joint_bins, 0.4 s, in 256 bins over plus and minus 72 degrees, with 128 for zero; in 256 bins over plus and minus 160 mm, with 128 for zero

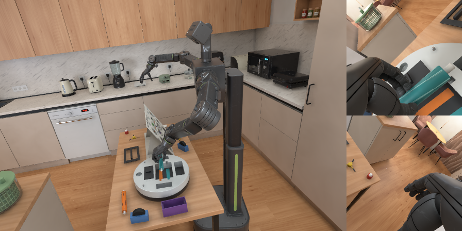R joints 119 73 -123 64 127 -62 -49, 536 -524 1225, 0 0 -100, 86 51 0, 81, tips 13 -10 103, 18 89 104, 3 90 105, -11 90 102, -24 88 86. L joints 53 83 -101 130 7 -51 93, 365 320 978, 1 -1 -100, -99 -14 -1, 18, tips 13 -23 104, 20 -54 105, 5 -54 105, -9 -35 47, -18 -34 43. Torso joints 904. Base. Camera 186 1238 1661, 8 -91 -41, -99 -4 -11

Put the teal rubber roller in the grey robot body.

128 128 128 128 128 128 128 255 128 128 128 128 128 128 128 128 128 128 128 128 128 128 128 119 122 125 121 113 130 140 11 128 128 128 128 128 128 128 128 128 128 128 128 128 128 128 128 128 128 128
